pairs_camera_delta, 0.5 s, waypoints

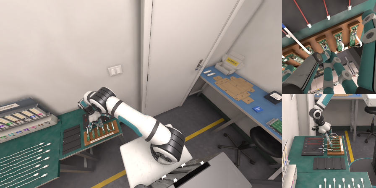R -358 281 889, 35 82 46, 57 20 -80, 0, tips 0 -6 148, 98 -32 140, 6 3 150, -5 3 150, -98 -32 141. Base. Camera 1731, 0 -63 -77

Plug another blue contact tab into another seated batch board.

position x=+0 y=+2 z=+1 rotation rx=+0.2 ry=+0.8 rz=-0.7 thumb thumb_x=+0 thumb_y=+8 thumb_z=-5 index index_x=+0 index_y=+0 index_z=+0 middle middle_x=-8 middle_y=-5 middle_z=-4 ring ring_x=+7 ring_y=-6 ring_z=-4 little little_x=-1 little_y=+0 little_z=+0 | base forward=+0 left=+0 turn_left=+0.0
